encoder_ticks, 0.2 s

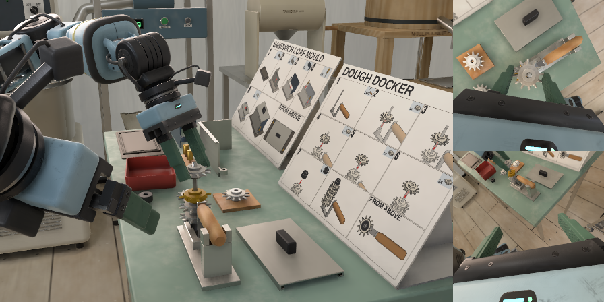R joints 101 35 -33 120 -89 88 10, 466 -84 235, 26 71 -65, 92 -38 -4, 110. L joints -19 118 59 113 -81 62 19, 539 288 130, 39 -22 -89, -48 -88 0, 55. Torso joints 345. Camera 590 -498 434, 1 94 -33, 100 -1 -1
3201,2449,1674,3415,1033,3051,2165,110,1827,3388,2725,3336,1131,2758,2269,55,345

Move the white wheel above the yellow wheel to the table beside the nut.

3201,2449,1674,3415,1033,3051,2166,110,1857,3398,2735,3316,1167,2789,2255,46,345
